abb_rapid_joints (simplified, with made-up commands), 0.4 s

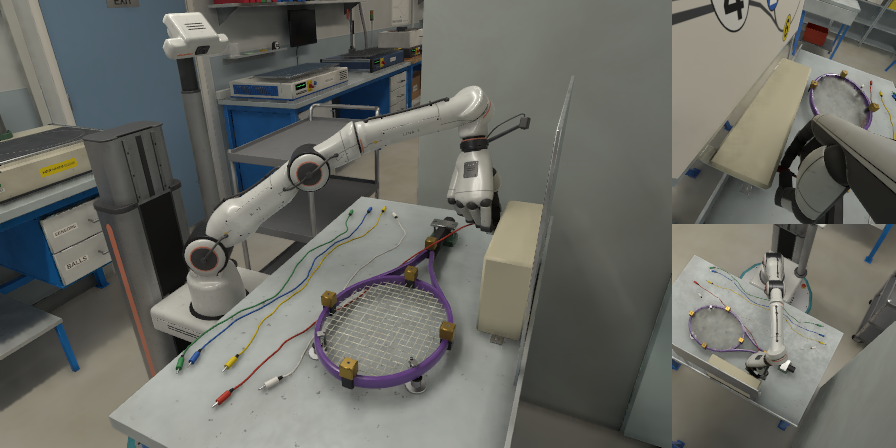R joints -29 47 31 -67 123 82, 747 277 119, 30 29 -91, -3 -95 -32, 0, tips 21 55 154, 26 79 157, 9 64 89, -14 61 79, -31 60 72. Torso joints 288. Base. Camera 869 -755 619, -43 79 -44, 89 46 -5
MoveAbsJ [-29.1,47.4,30.6,-66.8,123.2,81.9], v10, fine, tool0;
g_MoveTo 0.0;
Set_thumb [20.8,55.1,154.0];
Set_index [25.7,79.3,157.4];
Set_middle [9.3,64.0,88.9];
Set_ring [-14.3,61.0,79.1];
Set_little [-31.2,59.6,71.9];
Set_torso [288.4];
Set_base [0.0,0.0,0.0];

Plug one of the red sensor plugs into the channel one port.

MoveAbsJ [-29.2,44.6,35.5,-65.1,120.1,84.1], v50, fine, tool0;
Set_thumb [20.9,53.3,154.4];
Set_index [25.3,80.5,157.4];
Set_middle [9.3,64.0,89.5];
Set_ring [-14.5,61.4,78.6];
Set_little [-30.5,59.5,72.0];
Set_base [0.6,0.2,0.0];
